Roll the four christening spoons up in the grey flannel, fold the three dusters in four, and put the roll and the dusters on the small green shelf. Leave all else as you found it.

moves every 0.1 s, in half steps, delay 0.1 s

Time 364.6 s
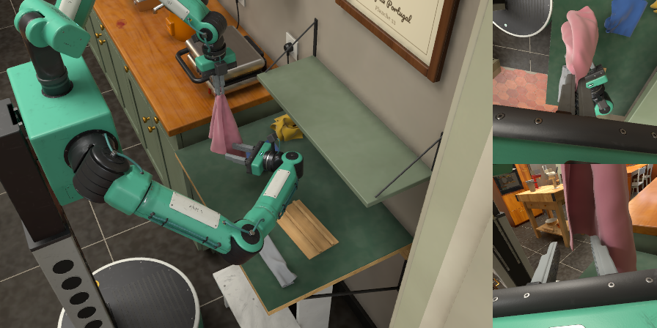C546 R470819573410507543543500590042e479799468 L467765582503600492589501545002e392659614

R472500509
R472500507
R474500503
R482500502
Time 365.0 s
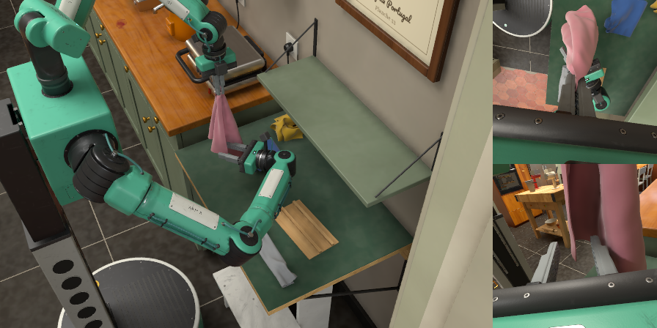C546 R464820575410507543543500590042e478801468 L467765582503600492589501545002e392659614

hold
hold
hold
R498498500500500500489
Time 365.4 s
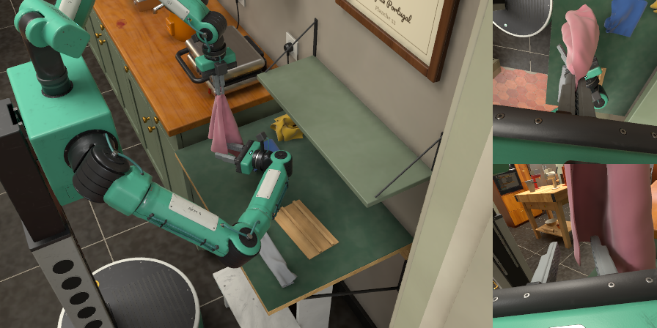C546 R462820576410507543543500590042e478802467 L467765582503600492589501545002e392659614

R498498502
hold
hold
R498500500500500500490
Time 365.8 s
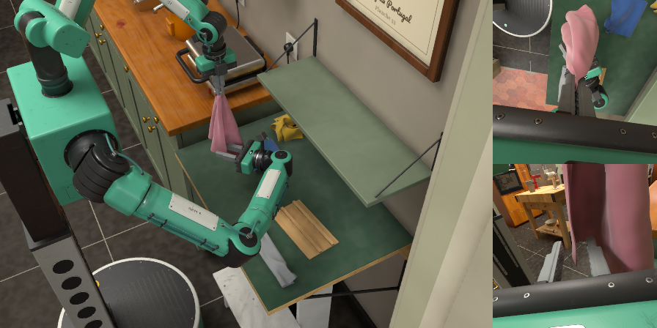C546 R462820576410507543543500590031e478802467 L467765582503600492589501545002e392659614

hold
R496498502
R496498502500500500489
hold
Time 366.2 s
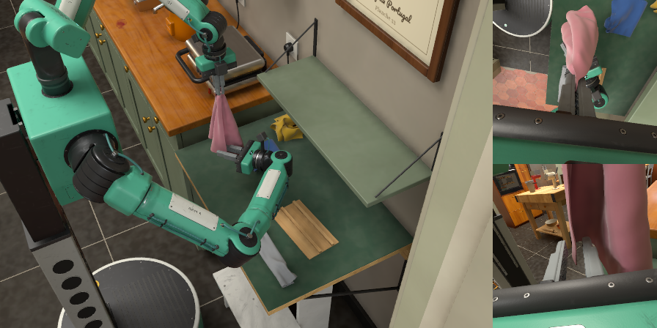C546 R462820576410506543543500590012e478802468 L467765582503600492589501545002e392659614

R498498502500500498490
hold
hold
hold
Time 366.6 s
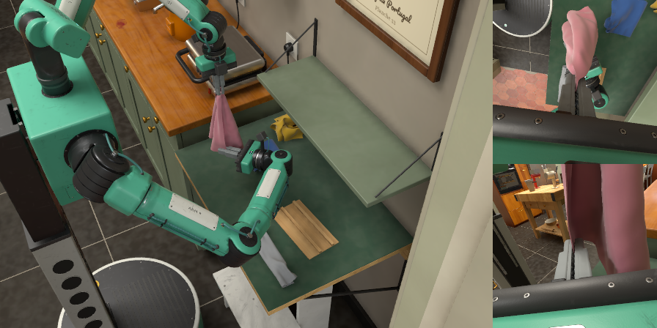C546 R462820576410507543543500590002e478802468 L467765582503600492589501545002e392659614

hold
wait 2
R504496498496512498500 L494500502494500496500e501508526
R510494496494526494500 L492502502490500494500e497512546
R512494494492530492500 L490504504488500494500e497516554
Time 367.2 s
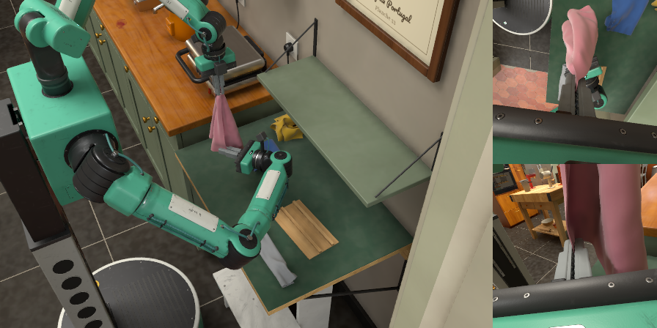C546 R464820576413509548548501587002e478802466 L466766582505599489589501545002e392659616

R510494492492530492500 L490506504488500494500e497518554
R510494490494530492500 L490508506486500494500e497520556
R510494488494530492500 L488508506486500494500e495522554
R510494486492530492500e493478444 L486512506488500494500e495524554
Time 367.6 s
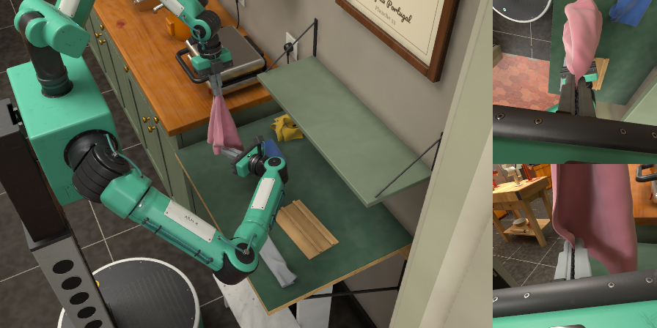C546 R466819574427517566567501574002e476799453 L465767583509598480589501545002e390662627

R508494484492528492500e495474446 L488512506488500494500e495528556
R508494482488524488500 L486512508484500492500e493536568
R508494480484520486500 L486516510482500490500e488544578
R509494476480514486500 L484520514478500490500
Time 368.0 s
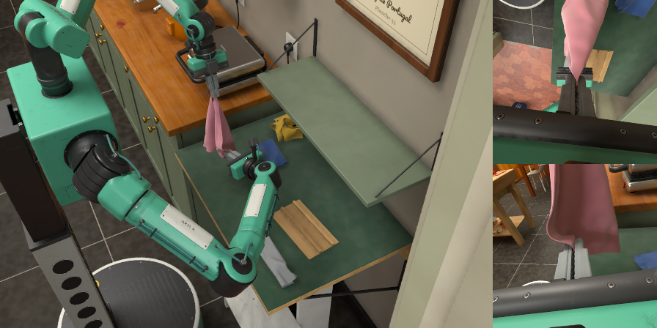C546 R469818570443528577580501560002e475793441 L463771584515594470589501545002e388667640

R507494472476510485500 L482522514476502489500
R509492470474510483500 L482524516478500490500
R507494468474510483500 L480526516478500490500
R507494466474510483500 L480528514478500488500
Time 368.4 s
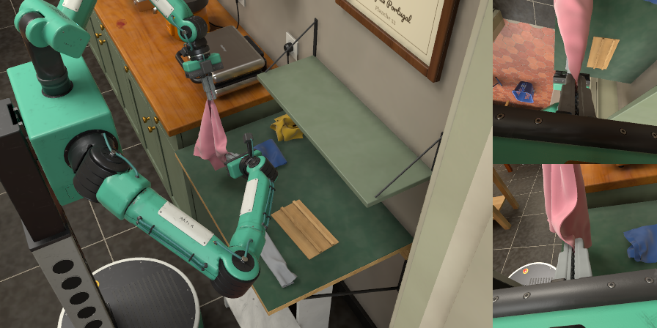C546 R471817564454548575585501552002e477781433 L459776588522586455589501545002e383678656

R505492470474510485500 L482530514478500488500
R503492474474508485500 L484528510478500490500
R503494476474506485500e514460500 L484528508478500490500
R502492480476504485500e516462506 L486526506482500492500
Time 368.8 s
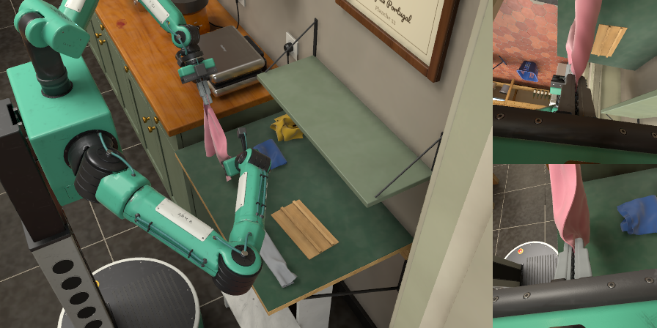C546 R472816557465566567589500546002e479771429 L456783590529575441589501545002e378692671

R502490480476502487500 L486526506484500494500
R500490478476500487500 L486526504486500492500
R498490480478500490500 L486524504486500492500
R500488482478500490500 L486524504486500492500
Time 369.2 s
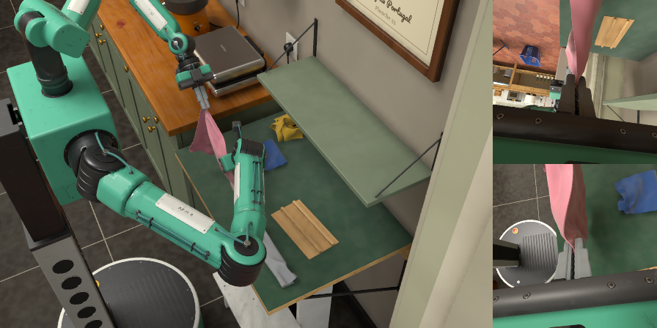C546 R473814553473579555589500545002e482764431 L453789591533566433589500545002e373707680

R498486482478500488500 L486526504484502492500
R496488484476500487500 L488526502484502494500
R498488484476500489500 L488526502486500494500
R498486484478500490500 L488526500486500492500
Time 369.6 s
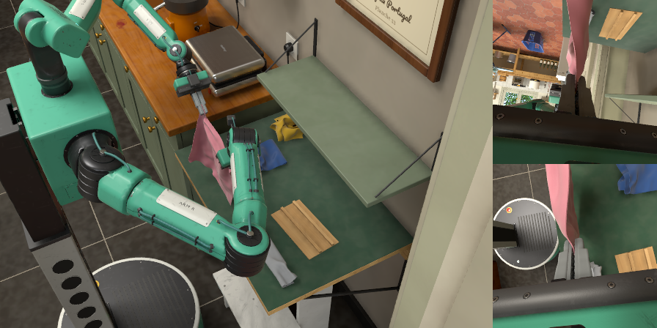C546 R473812549480589540590500544002e485760434 L451795592536556426590501544002e368723687

R496486484478500488500 L488526498484500492500
R494486486478500488500 L488524500484500494500
R494484488476500489500 L490524500486500494500
R494484490476500489500 L490526498486500492500
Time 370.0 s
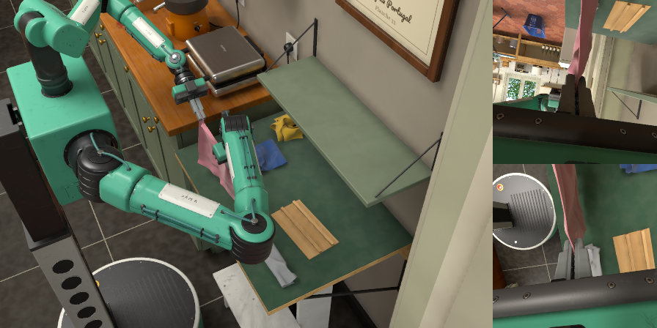C546 R472809546488596525590500544002e489756440 L449801592539546420590501544002e361739690

R494486492480500490500 L492524498486500492500
R494490494488500494500 L494514498
L496504498496500498500
hold
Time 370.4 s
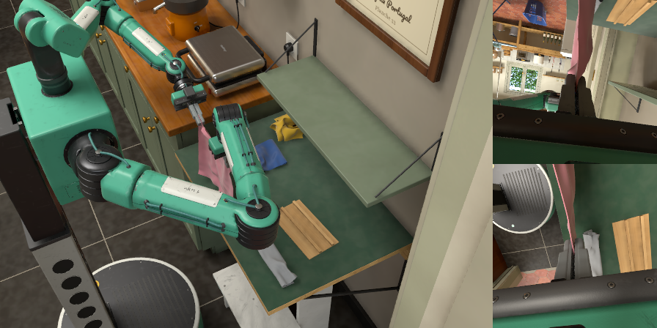C546 R472806545494599512590500544002e492753447 L448806592541538417590500544002e356752691

hold
hold
hold
R498500498 L498498496
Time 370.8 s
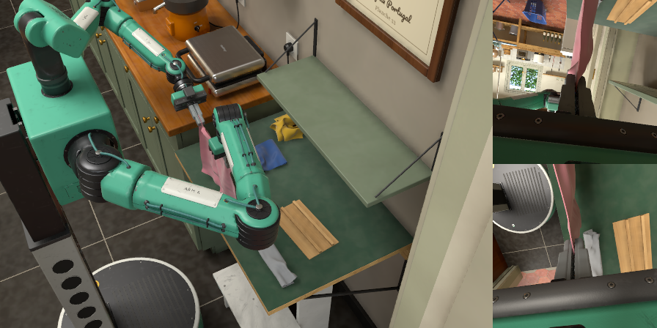C546 R472806545494599512590500545002e492753447 L448806592541537417590500544002e356753691

L500498494
R498500498
hold
hold
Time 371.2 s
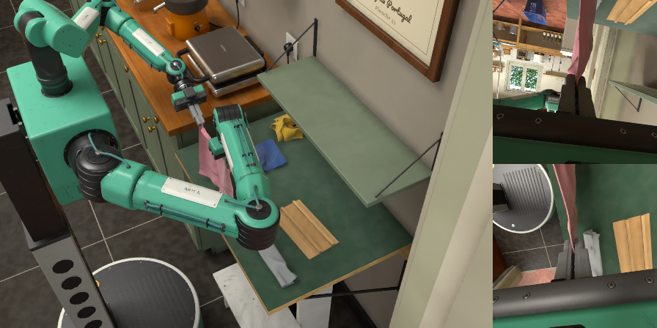C546 R472807545494599513590500545002e492753447 L448805592541537417590500544002e356753691

hold
hold
hold
hold
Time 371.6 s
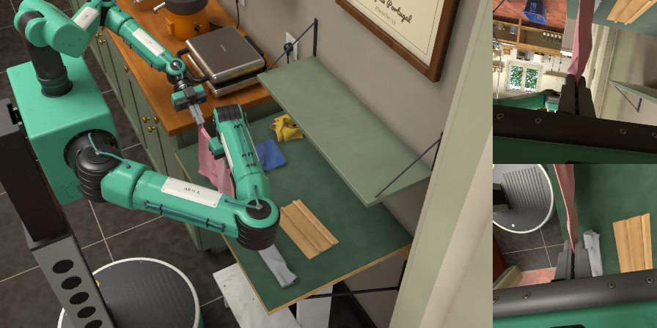C546 R472807545494599513590500545002e492753447 L448805592541537417590500544002e356753691

hold
hold
hold
hold
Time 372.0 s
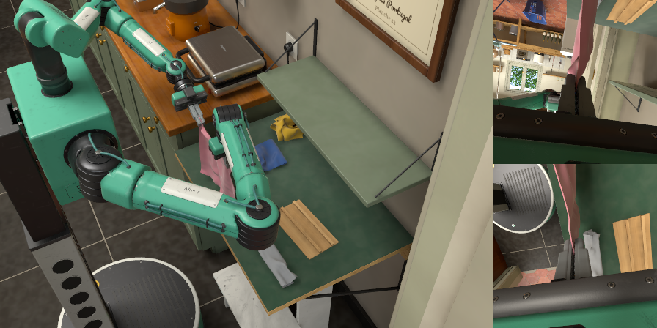C546 R472807545494599513590500545002e492753447 L448805592541537417590500544002e356753691

hold
hold
hold
hold
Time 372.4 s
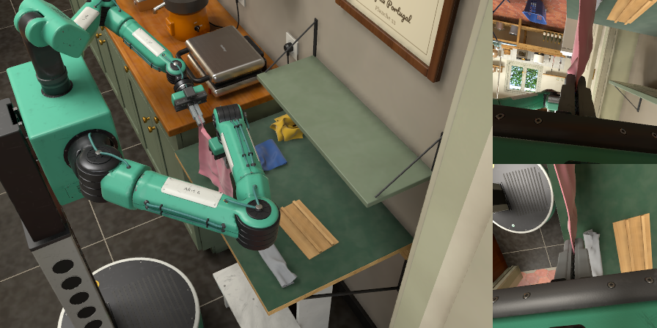C546 R472807545494599513590500545002e492753447 L448806592541537417590500544002e356753691

hold
hold
hold
hold
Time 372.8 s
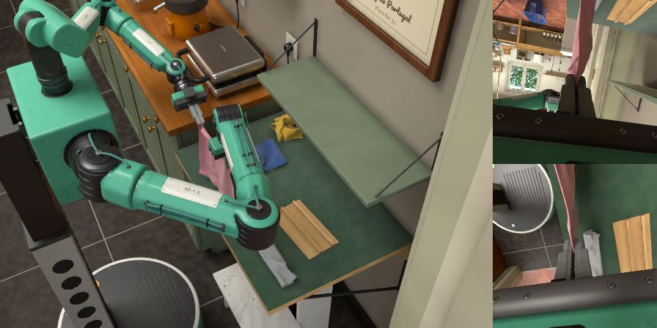C546 R472807545494599513590500545002e492753447 L448806592541537417590500544002e356753691

hold
hold
hold
hold
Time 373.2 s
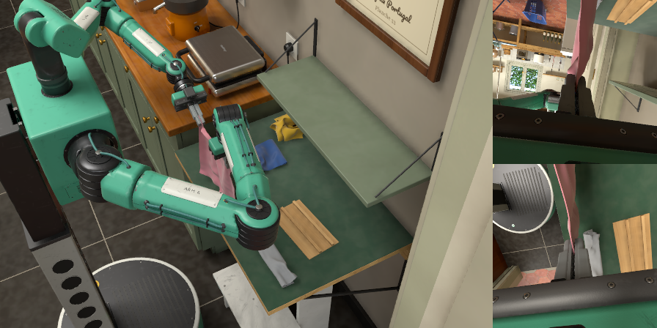C546 R472807545494599513590500545002e492753447 L448805592541537417590500544002e356753691

hold
hold
hold
hold
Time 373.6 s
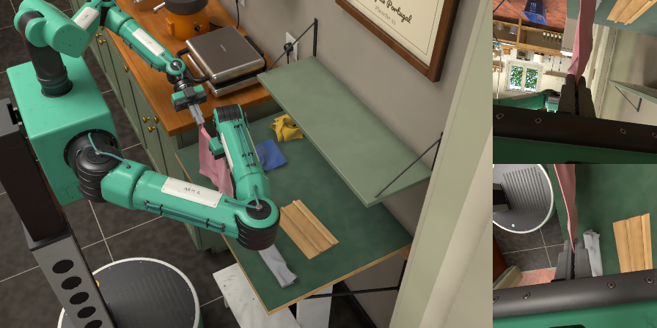C546 R472807545494599513590500545002e492753447 L448806592541537417590500544002e356753691

hold
hold
hold
hold
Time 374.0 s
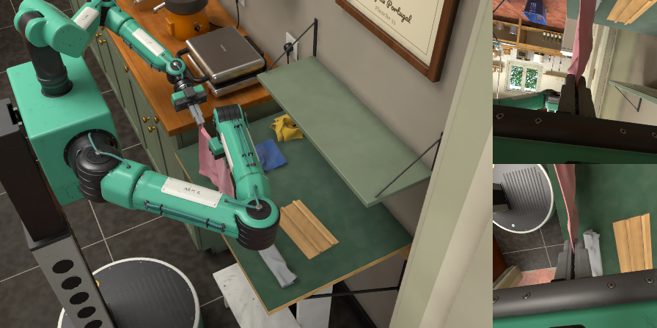C546 R472807545494599513590500545002e492753447 L448806592541537417590500544002e356753691

hold
hold
R492504492500500498500 L490504494504500502500
R488510486502500496500 L484512492508500504500
R490516486502500496500 L486518494508500504500
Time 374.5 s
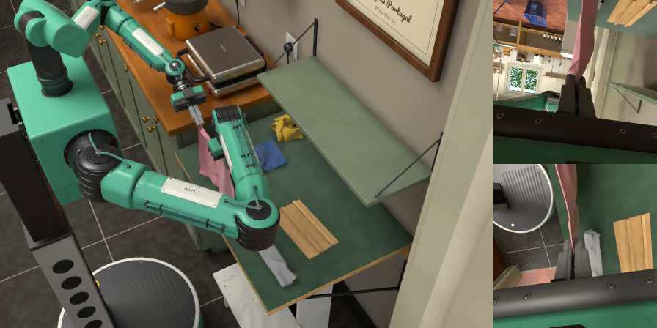C546 R471808544494599513589499545002e492753447 L447806591541539417590501544002e357752691

R496520490502500496500 L492520496510500504500
R504526498504500494500 L502526502512500502500
R510530504504500492500e498510502 L508534506516500500500
R518534508504500492500e500510506 L516538510518500498500
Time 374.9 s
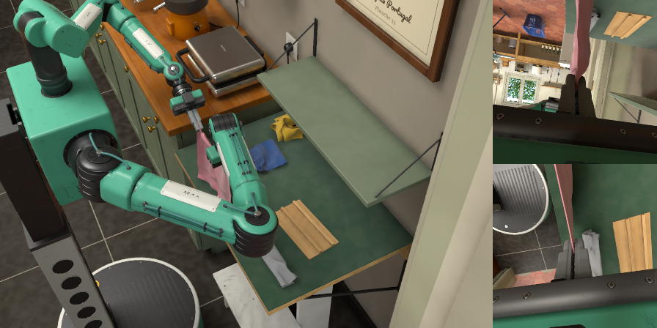C546 R471813543498599515589495545002e491755444 L446812591540546421590499544002e360748691

R524538513504500490500 L522540516520500498500
R526540513504500490500 L526542517520500496500e550472489
R528538513506500490500 L528540517522502492500
R532538515506502490500 L532540521524504491500
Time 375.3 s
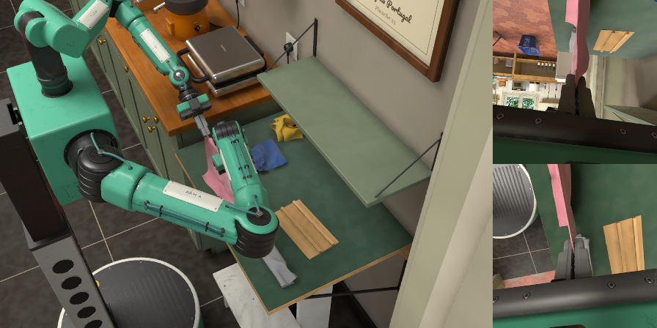C546 R477822546505598518589488545002e491758445 L452821594541556428590490543002e370743689

R534538517506502490500 L534542523524506491500
R538538519504500490500 L536542523524506491500
R540538519504500490500 L537540525524504491500
R542538519506500488500 L539540527524504491500
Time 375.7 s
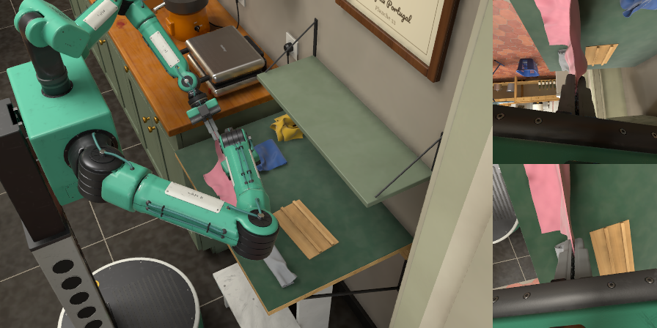C546 R485831550511597521588480544002e490763447 L460831599542565437590477537002e381739685

R542536519506500488500 L541538525522506490500
R546540523506500488500 L545540527520508490500
R551540525506500488500e503514524 L549542529518508490500
R553540525504500488500e503516524 L549542531518508490500
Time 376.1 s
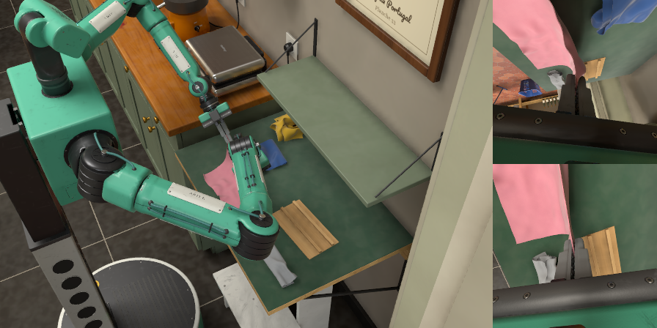C546 R495840555519595525586471543002e490768450 L470840605544571445590465527002e391739680

R551534525506500488500e501518524 L545540529518508490500
R538528517506502488500 L536530523518510490500
R522518506506502488500 L520518512516510490500
R498508496504500488500 L496508502514514490500
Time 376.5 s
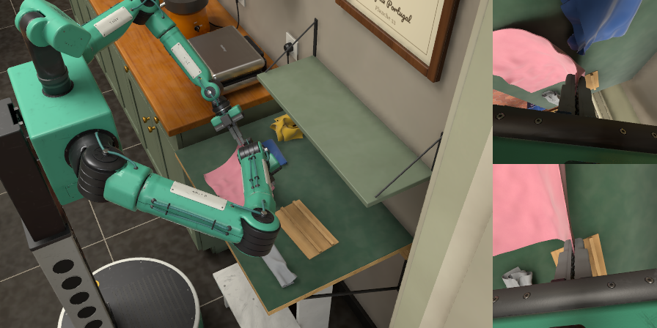C546 R505847560527592529583463541002e491771455 L480848610546574451588456515002e397744676

R480502488504500490500 L476502491510518490500
R468498481504500490500 L462500485508518490500
R460500477504502492500 L458502481508520492500
R462504477504502492500 L460504479508524490500
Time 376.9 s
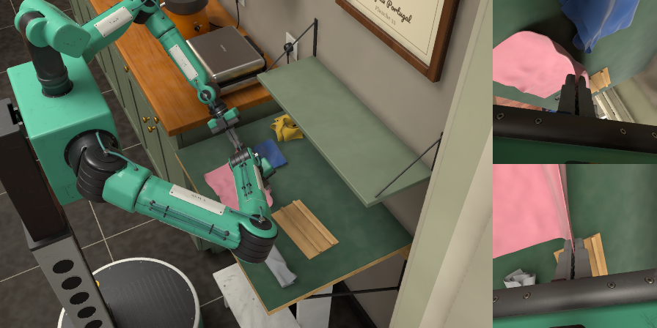C546 R500848557533589532580455540002e489774452 L475849608545574450586449500002e397744676

R466508481504500490500 L462508481508526488500
R468512483504500490500 L464512483508526488500
R468516483504500490500 L464516481508526488500
R468520483506500490500 L464520481508526488500
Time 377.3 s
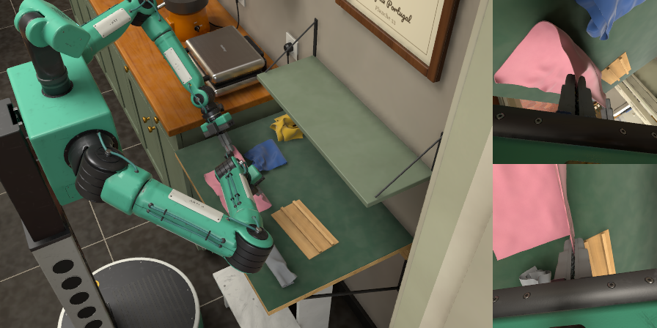C546 R493851554539585535577449539002e486777448 L468851604541574447579442481002e394746678

R466524483506500490500 L464524479508528488500
R466526483504500490500 L466524479506528486500
R466526483504500490500 L464526479506526486500e478546506
R466530483506500490500 L462530479504526486500e476552503
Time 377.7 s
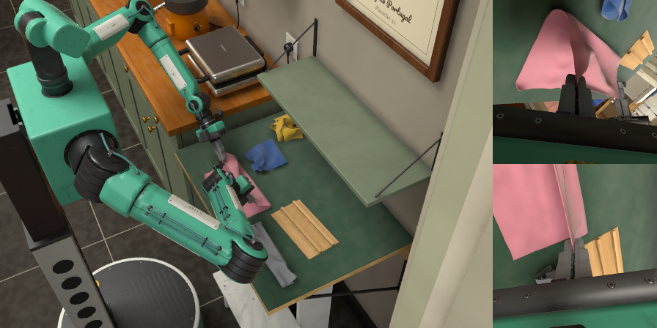C546 R486857550545581538573442537002e482783444 L461857600537573443567437462002e390755679

R466534483506500488500 L464532477504528486500e468562503
R462538483506500488500 L462536477504526486500
R464536483506500488500 L464536477502524486500
R478522490 L476524485500516492500
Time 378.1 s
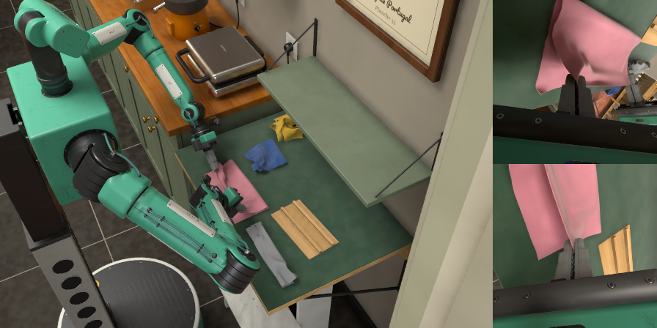C546 R478865546551575541568435534002e477791442 L453865595532572438551432448002e384766680

R492506496
R498500500
hold
hold
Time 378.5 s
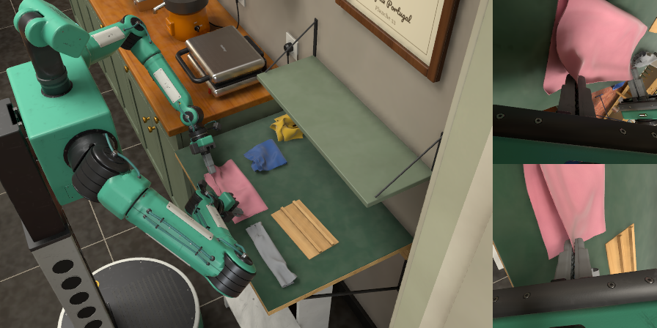C546 R477867546553574542567433534002e475793441 L451867594531571437547431445002e381772680

hold
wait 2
R496504496 L488502496
R492508494e500502502 L478504492
R488508494e500502504 L476504491500500498500
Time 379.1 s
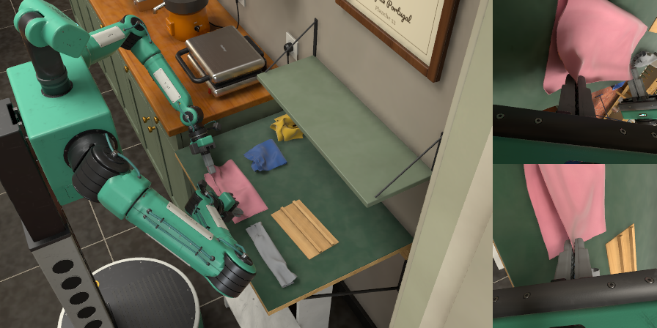C546 R477867545553574542567433534002e474794441 L450868594531571437547431445002e381772680

R490506496 L478504494
R492506496 L484504494
R494504498500500500510 L490502496502500500510
R498500498500500500507 L494500496502500500507
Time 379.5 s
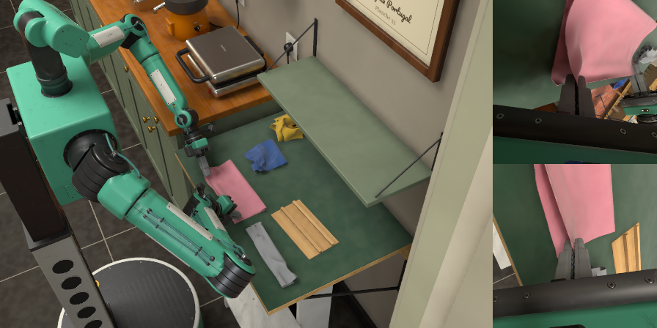C546 R475869544553574542567433534002e474794441 L446869592532571437547430446002e381771680

L498498498500500500500
R498498500502500500497
R498498500500500498506 L498498500500500500506
L498496498
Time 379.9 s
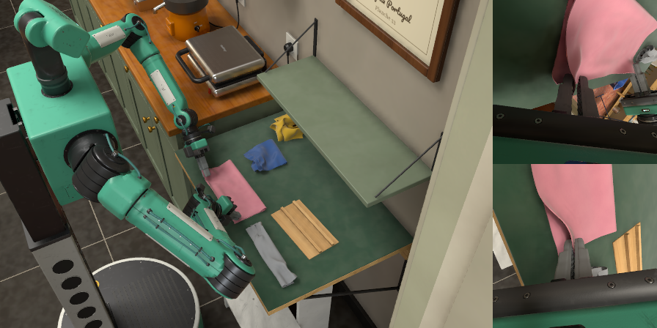C546 R475870544553574542567433533002e474794440 L446869592531571437547431445008e382770680

R498496500500500500500
hold
hold
hold
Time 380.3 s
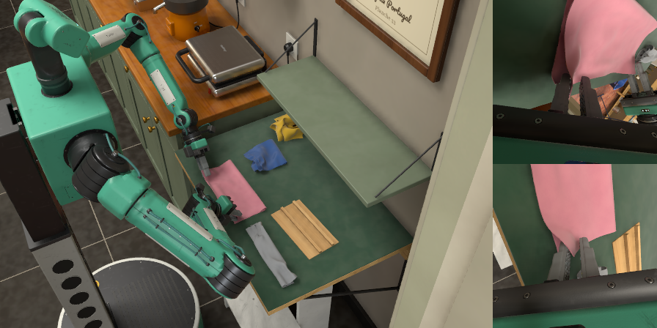C546 R475869544553574542566433534014e474794441 L446869592531571437547431445014e382770680

R494490496 L494490506
R488482490 L492482512
R486480488 L492478514
R486480488 L490480514
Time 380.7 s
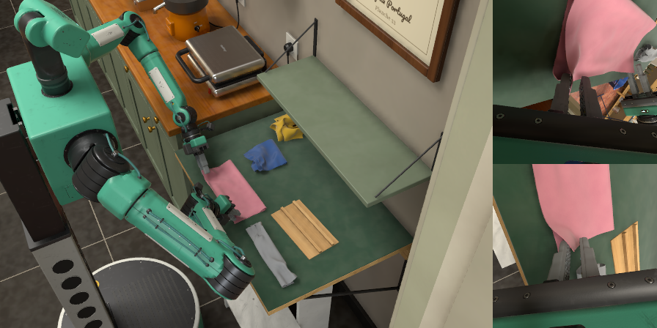C546 R473867543553574542566433534014e474794439 L445867594531571437547431445014e380769681

R486480490 L490480514
R486480490 L492480514
R486480490 L492480512
R486482490 L492482512
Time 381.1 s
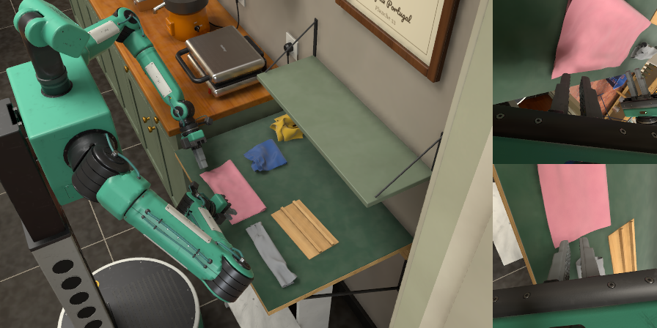C546 R470863541553574542566433534014e473792437 L443862597531571437547431445014e375766684

R492490494 L494488508
R496496498
hold
hold
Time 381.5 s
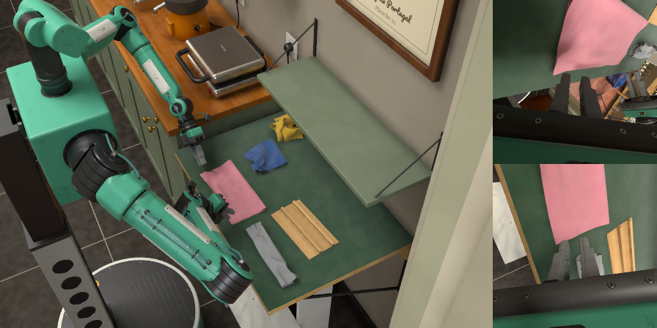C546 R469861540553574542566433534014e473792436 L443861599531571437547431445014e372765685

R500496500502508504503 L504492494492488502503
R500496500504514508500 L510484492486478504504
R498496500502516508500 L512482492484474504500
R498496500502516508500e506504512 L512482490484474502500
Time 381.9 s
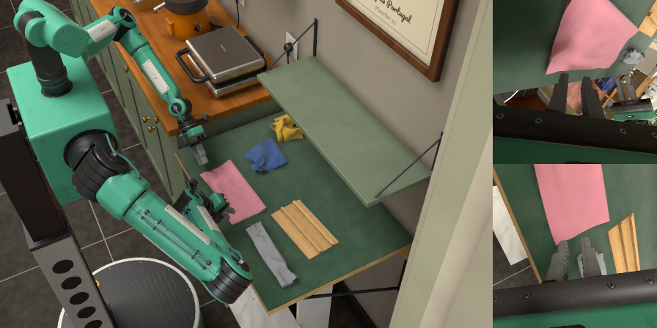C546 R469861540553575540571435528017e473792436 L444859598537567436554428456018e371766685

R500496502504514508500 L512484490482474504500
R500496502504514508500 L516484490482474504500
R500496500502516508500 L516484490484474504500
R500496500502516508503 L516484490484474504503
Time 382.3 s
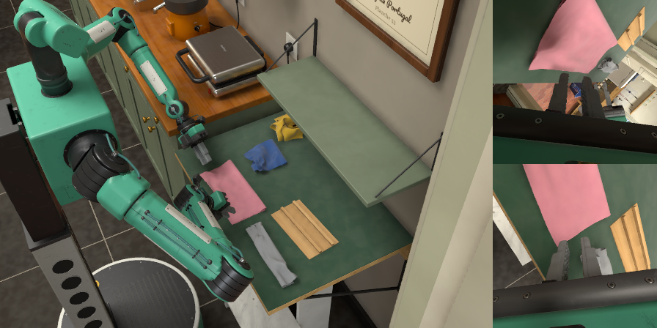C546 R470860540552578535578440518017e473794438 L448856596548560436563425477018e370767685

R500496500504516510500 L516486490484474504500
R500496500504516510500 L518488490484474506500e516500494
R500496502502516508500 L520488488484474510500
R498498502502516508500 L520488488484476510504
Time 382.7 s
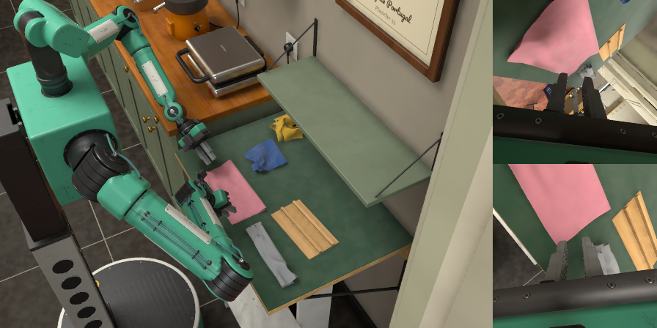C546 R470859541551581531583445507020e473795439 L452853594558554439568427500021e374765684

R500498500504516508500 L524486491484476510500
R500498500504516510503 L524488489484476512500
R500496500502518510500 L524488489484476512500
R500496500502518508500 L524490489484476510503
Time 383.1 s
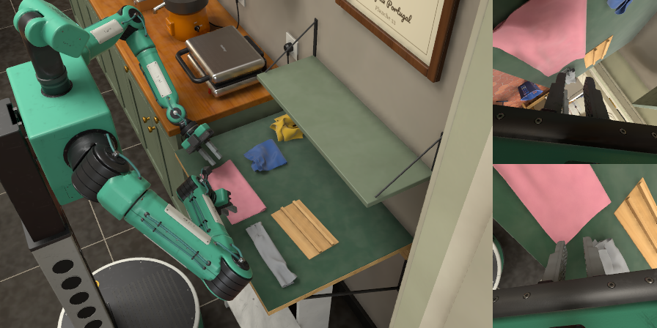C546 R470859541548583526587451495023e472797441 L458850592564552444572434521025e380764682

R500498502504516508500 L524490489484476510500
R498498502504516508500 L522492488484476512500
R498498500504516508500e504502508 L524492489484476512500
R500498500502516510503 L524494489484476512503
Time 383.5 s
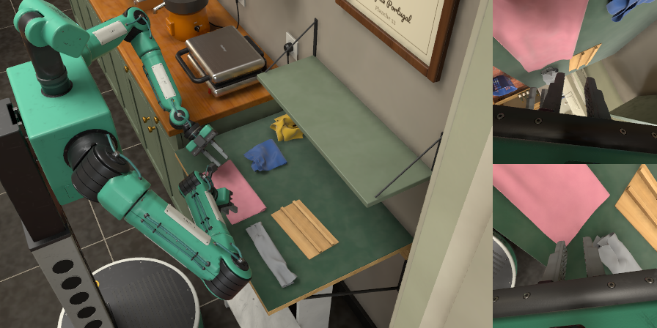C546 R470859541546586522589457482023e472798442 L463849590570551450571445543028e385764680

R500498502502516510500 L522496488486478514500
R498498502504514508500 L520498488486480518500
R498498500504514508500 L520498488488480518500
R500500500502514508500 L520498488488480520500
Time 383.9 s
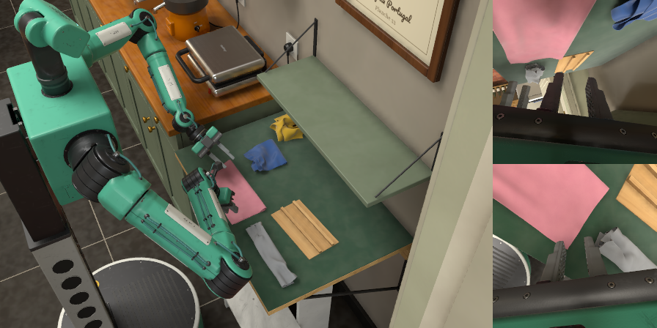C546 R470859542542589519589464471026e472799443 L469848588571554455569459560031e391764677

R500500500502516508500 L520498486486480522500
R500500500502516508504 L522498488488482520503
R500500502504514508500 L520498488488482520500
R500500502504514508500 L520498488486480520500
